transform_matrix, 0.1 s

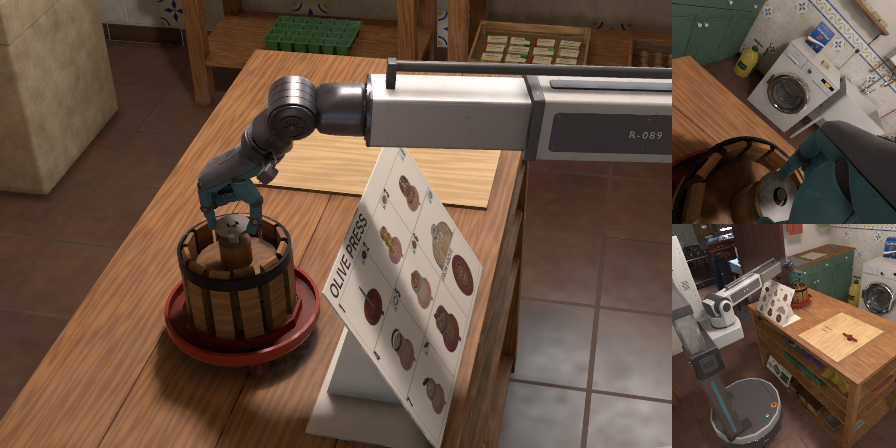R 808 186 210, -1 -4 -100, 100 0 -1, 24, tips 16 15 122, 16 75 123, 7 32 70, -8 29 64, -16 31 56. Base. Camera 286 1400 1137, 23 -78 -58, -97 -25 -5
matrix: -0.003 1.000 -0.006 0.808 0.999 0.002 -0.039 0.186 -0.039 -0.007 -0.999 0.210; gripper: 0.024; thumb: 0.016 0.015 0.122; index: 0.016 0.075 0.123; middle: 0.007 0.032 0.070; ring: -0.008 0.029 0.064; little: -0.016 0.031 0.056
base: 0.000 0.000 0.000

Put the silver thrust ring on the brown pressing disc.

matrix: -0.002 1.000 -0.007 0.808 0.999 0.002 -0.039 0.186 -0.039 -0.007 -0.999 0.198; gripper: 0.008; thumb: 0.017 0.031 0.119; index: 0.017 0.058 0.121; middle: 0.007 0.033 0.070; ring: -0.008 0.029 0.063; little: -0.017 0.031 0.058
